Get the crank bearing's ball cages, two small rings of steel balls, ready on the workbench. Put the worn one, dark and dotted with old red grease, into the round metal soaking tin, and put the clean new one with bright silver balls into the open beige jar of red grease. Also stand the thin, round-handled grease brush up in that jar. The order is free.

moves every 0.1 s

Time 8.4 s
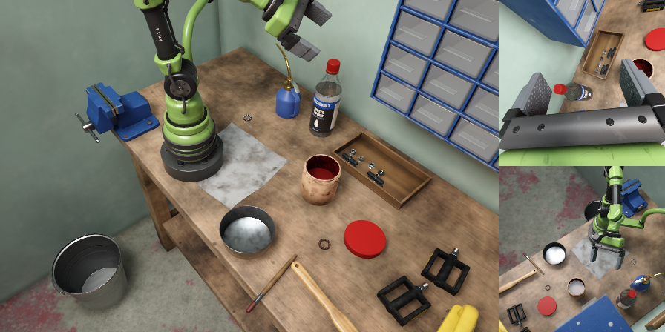C548 R540600432585552487468529410094

R500500500500500500460
R501505496500500500460
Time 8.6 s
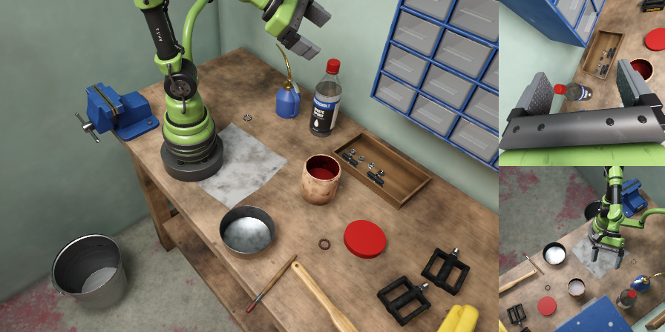C548 R540600432585552487468529410075

R502512489499500501466
R503523479498501503500
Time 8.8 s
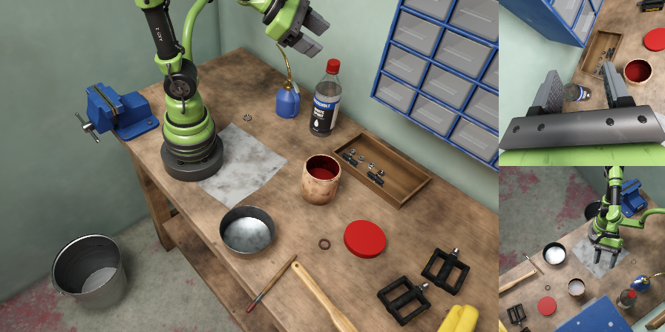C548 R540602430584552486468528409052

R505532471497500504500
R506540463496500504500
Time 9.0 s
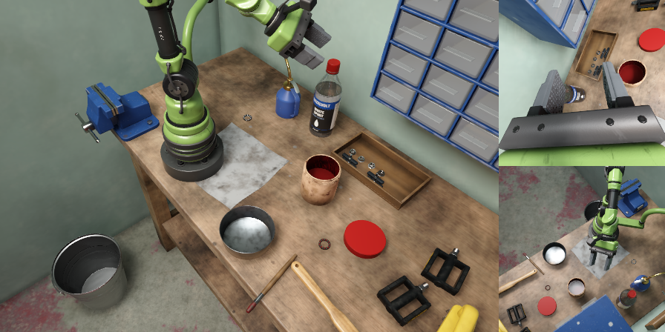C548 R541608425583554485467525409052

R506546457497499505500
R505549453497499506500
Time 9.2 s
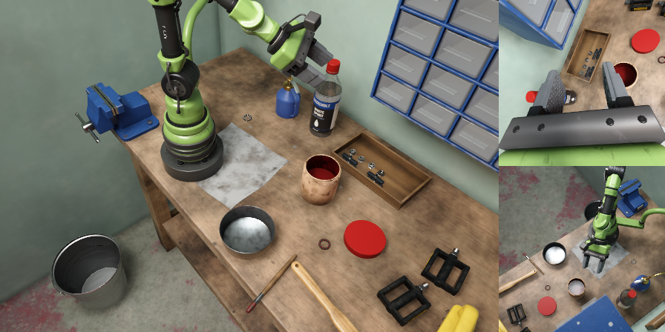C548 R542615418582556485467523408052

R504551451498498507500
R503551451499498507500
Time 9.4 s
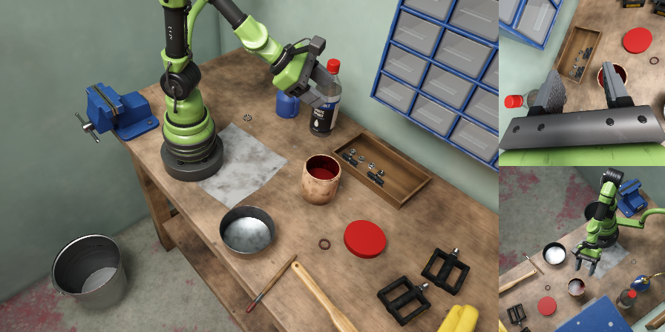C548 R543624410580559485468521408052

R503552451499498506500
R503552451499498505500
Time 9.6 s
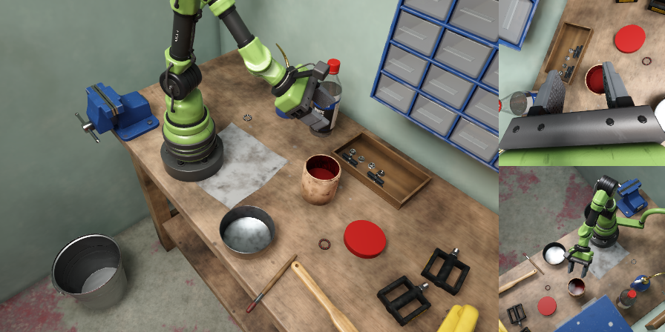C548 R544632402578561486468519407052

R503553452498499503500
R502554453497501502500
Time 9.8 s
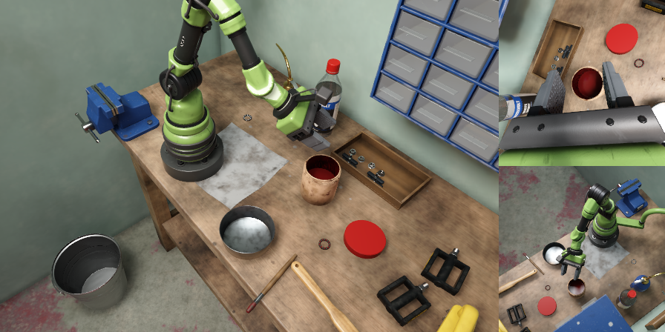C548 R544641394577563486469518407052

R502555454496503501500
R502556454494505501500
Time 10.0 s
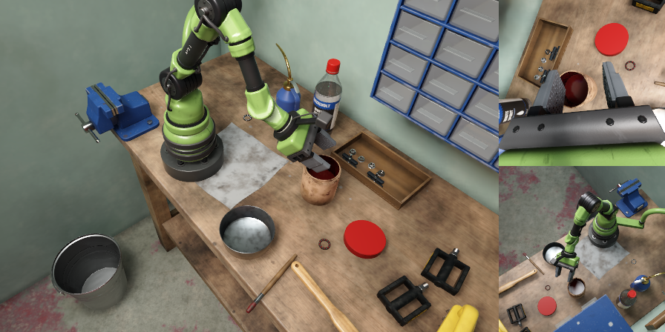C548 R545650387576563484467516407052

R502557455492507500500
R502558456490508499500
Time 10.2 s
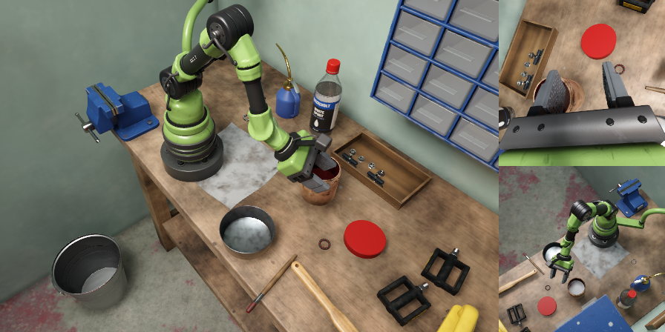C548 R545659380576562479464512408052

R502558458489509498500
R502556461489508498500
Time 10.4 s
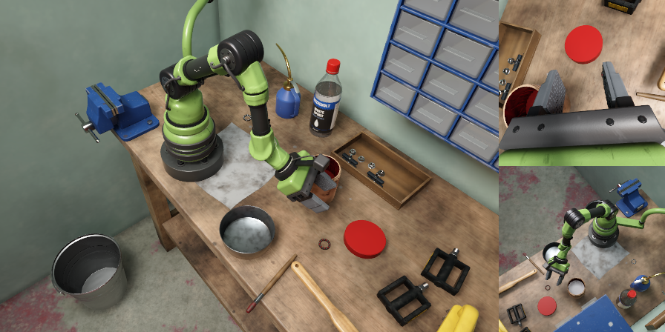C548 R545668373575559472460508409052

R503554466490508498500
R505549474492506498500
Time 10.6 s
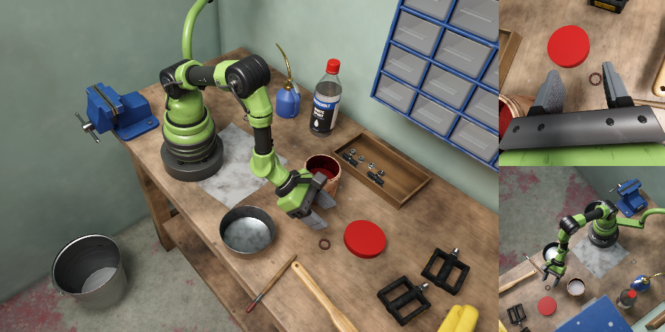C548 R546677367575557465456503410052

R507544482
R508536488497502499500
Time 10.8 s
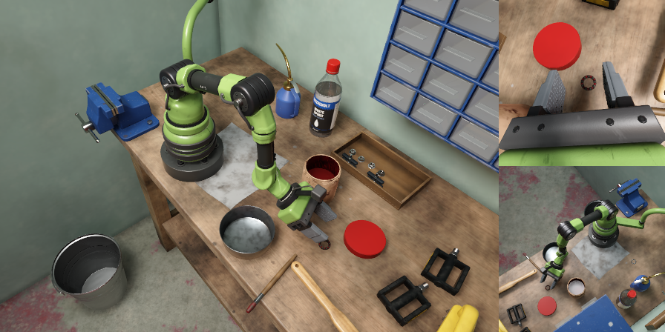C548 R547684364575555462454501411052

R509528493
R507519496499501500500
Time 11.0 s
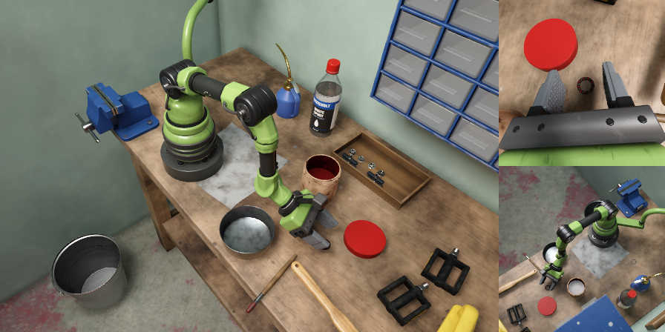C548 R548689363575554462454501411052

hold
hold
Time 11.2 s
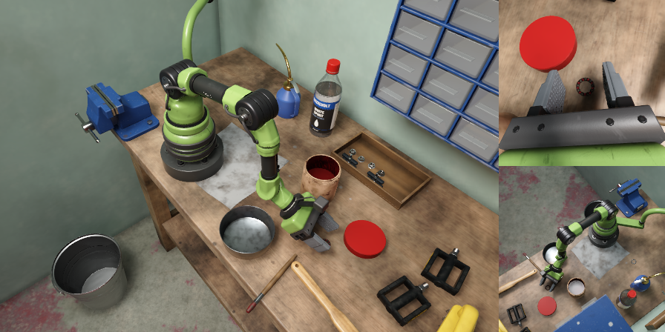C548 R549690363574554461454500411052

hold
hold
R502506500
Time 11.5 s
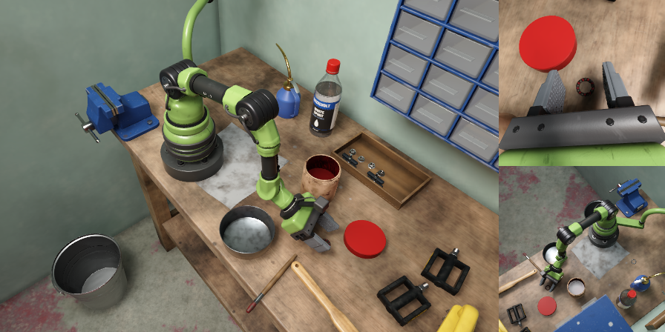C548 R549690363574554461453500411052

R503511499
R503513499
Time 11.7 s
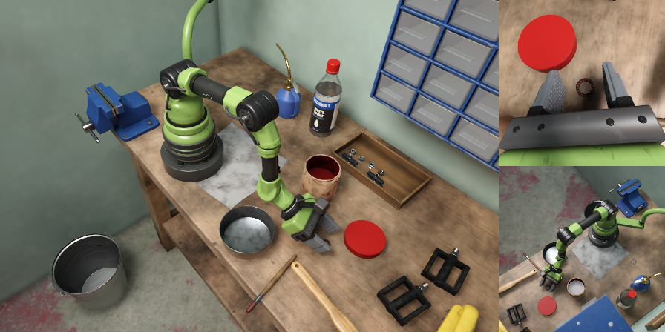C548 R549692363574554461453500411052

R503511499
hold
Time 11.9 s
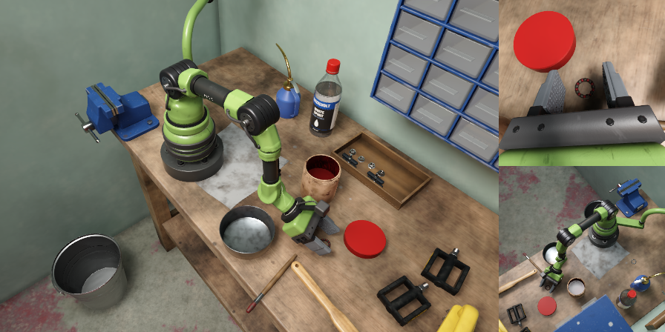C548 R550694363574554461454500411052

hold
hold
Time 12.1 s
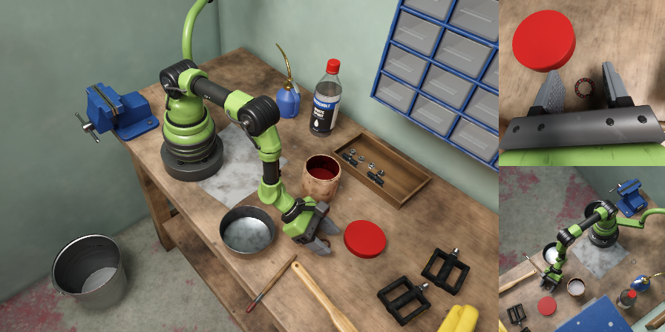C548 R550694363574554461453500412052

R501503500500499500460
R501503500500499500460
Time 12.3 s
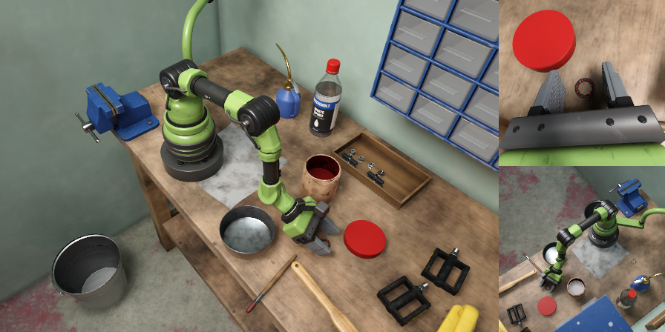C548 R550694363575554461454500411041

R501503499500500500460
R501503499500500500469
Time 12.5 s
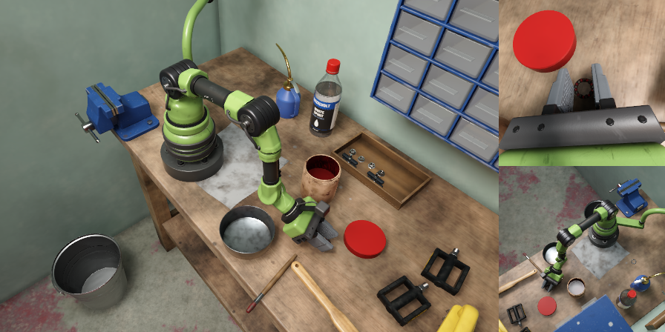C548 R550694363575554461454500411027

hold
hold
R498498501
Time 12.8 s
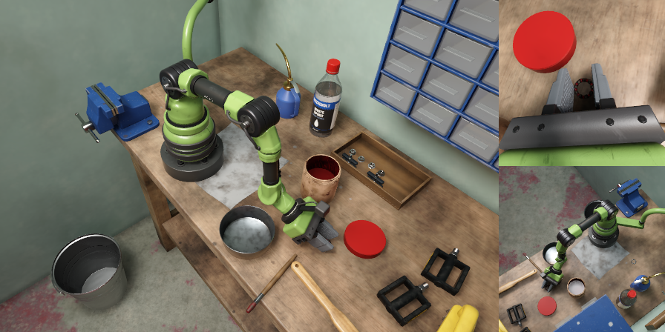C548 R550694363575554461454500411027

R495489503
R488477504501501502500
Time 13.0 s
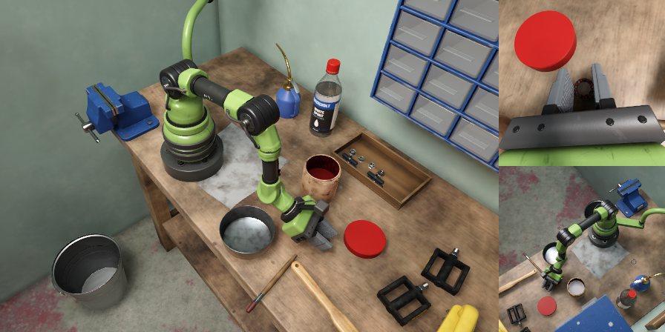C548 R549692363575554461454500411027

R481465505502504503500
R472463505504508505500
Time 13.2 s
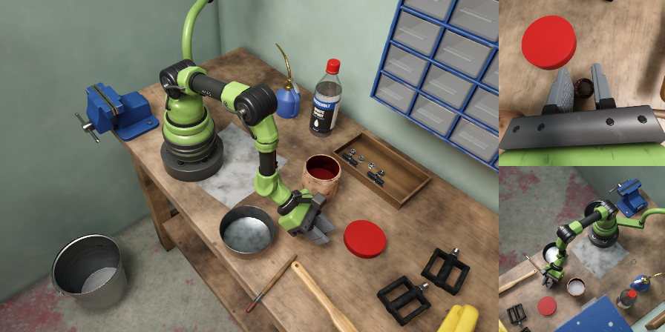C548 R546686364573556460452500412027

R464467504507512507500
R459474502508516509500
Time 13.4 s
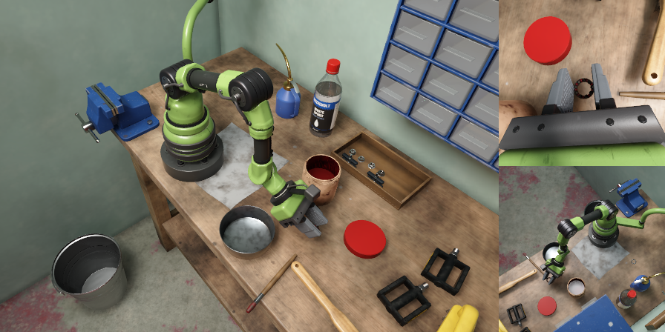C548 R540681365568560458446501416027

R456481501509519509500
R456487500509520509500
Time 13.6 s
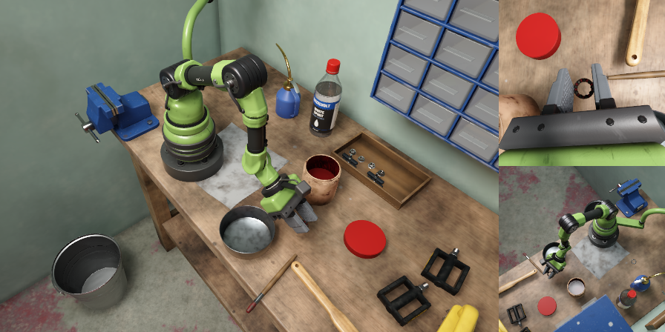C548 R533678365560566454437503422027

R455491500509521509500
R454494500509522508500
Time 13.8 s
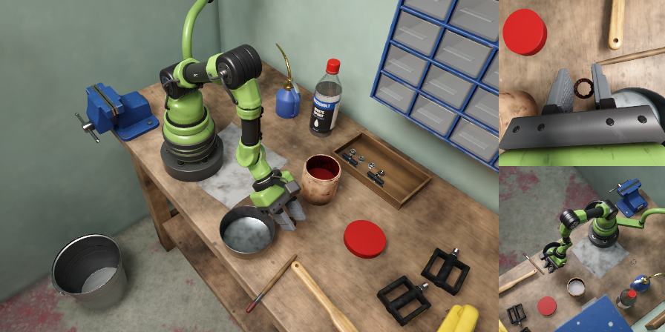C548 R526677365551571451429503430027

R454496501508522508500
R455498503508521507500
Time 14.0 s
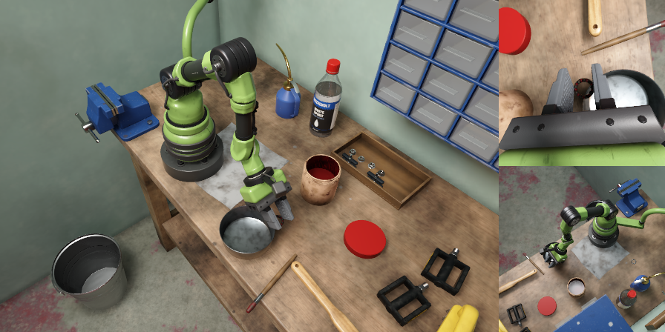C548 R518676365542575449421503439027

R457500504507520507500
R460502505507519506500
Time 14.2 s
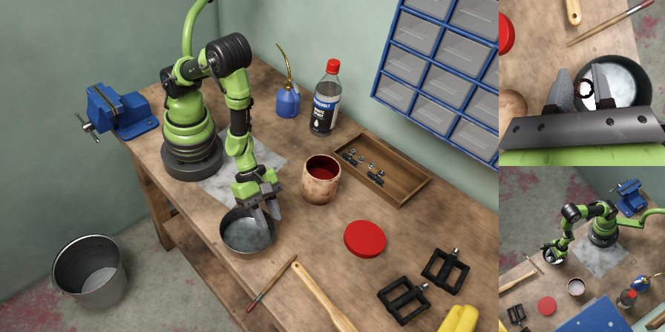C548 R512676366534578448414502448027

R465503506506517505500
R471505505504514504500
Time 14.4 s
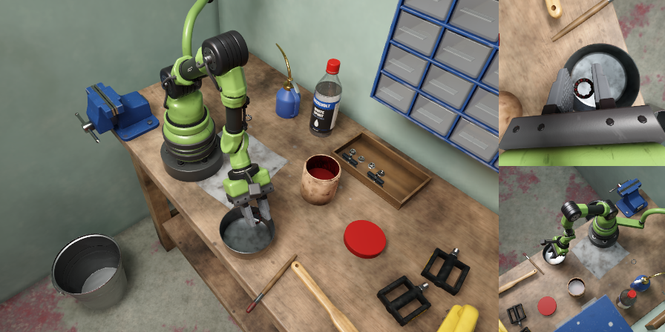C548 R506676367527581448410502457027

R478507504503511504500
R485508503502507503500
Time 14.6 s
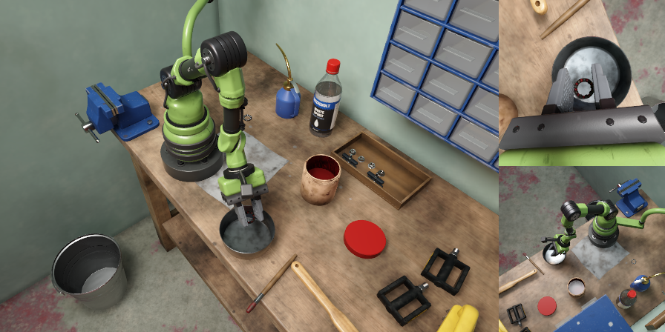C548 R502678367522582447407501462027

hold
R496503501
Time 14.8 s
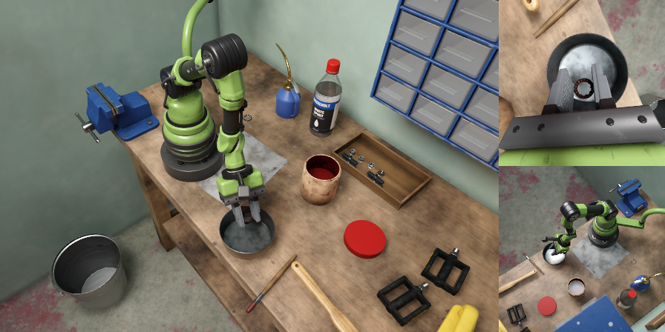C548 R501679368520583448407500464027

hold
hold
hold
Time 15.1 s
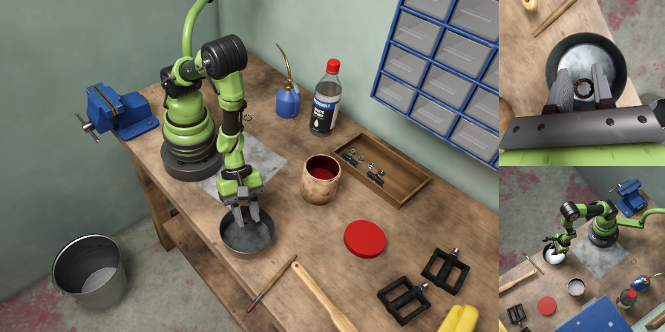C548 R501679368520583448407500464027

R501508498
R502517496500501500500
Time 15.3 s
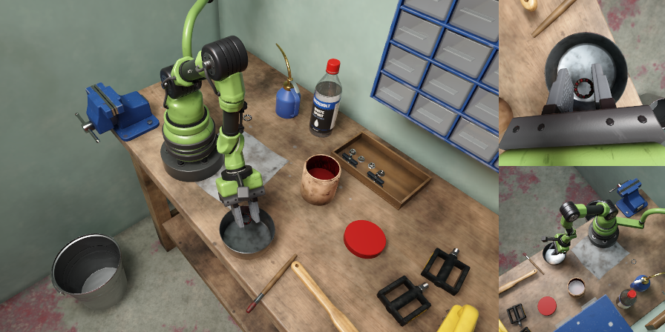C548 R501680367520583448407500464027

R503524494
R503527493
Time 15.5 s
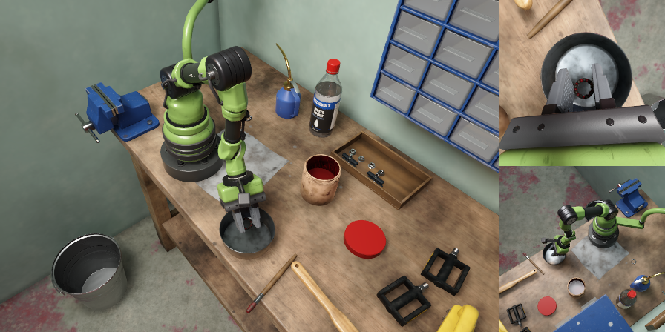C548 R502684366519583448406500465027

R503526493
R502524494
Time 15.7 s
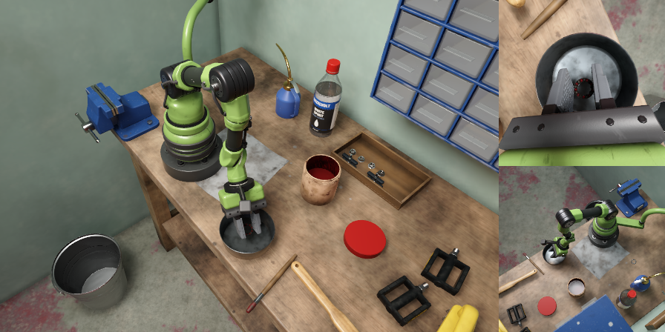C548 R502688365519583447406500465027

R502519495
R501515496
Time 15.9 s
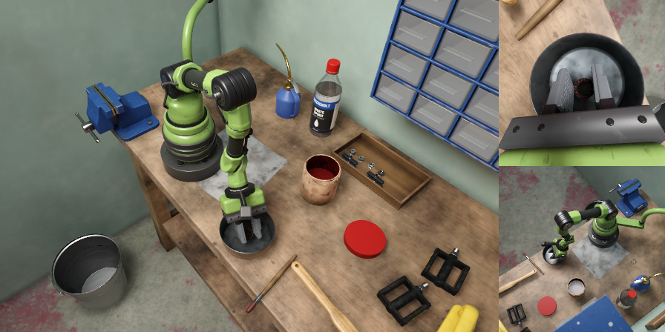C548 R502692364519583447406500465027

R501509498
hold
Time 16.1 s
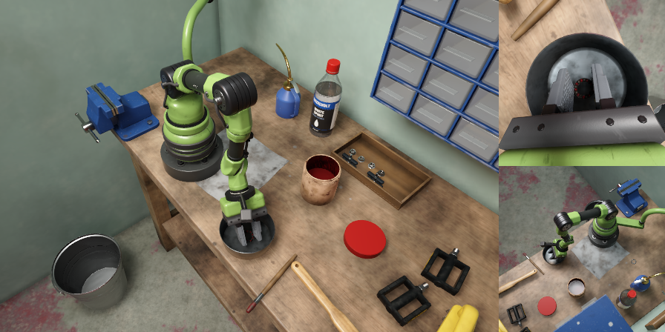C548 R502693364519583447406500465027

hold
hold
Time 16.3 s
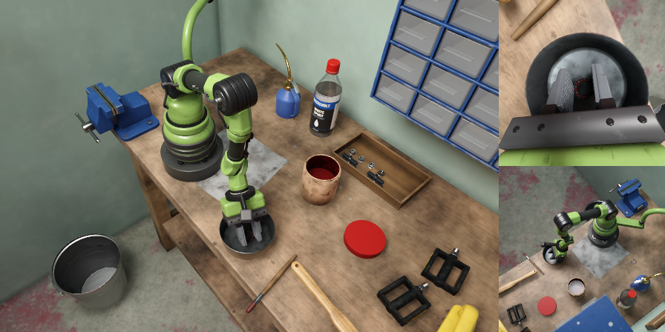C548 R503693364519583447406500465027

R500501500500500500511
hold
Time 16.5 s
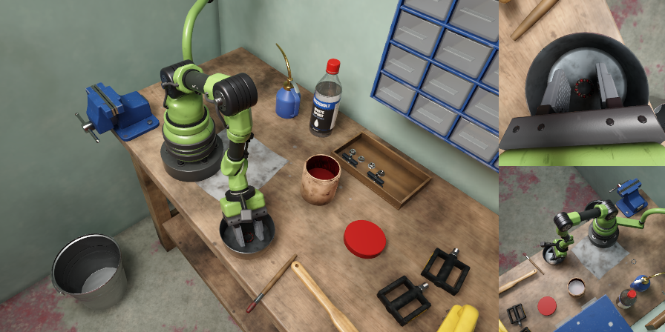C548 R503693364519583447406500465038

hold
hold
R500498500
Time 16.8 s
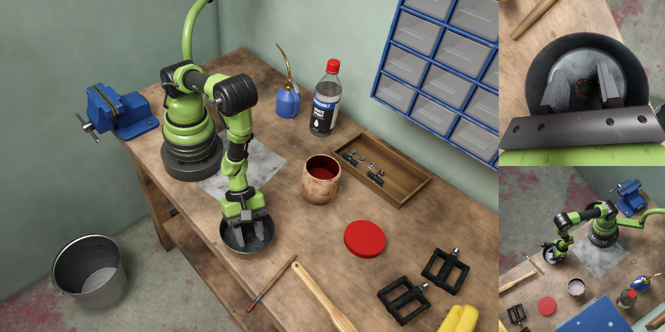C548 R503693364519583447406500465038

R499489502
R498478505
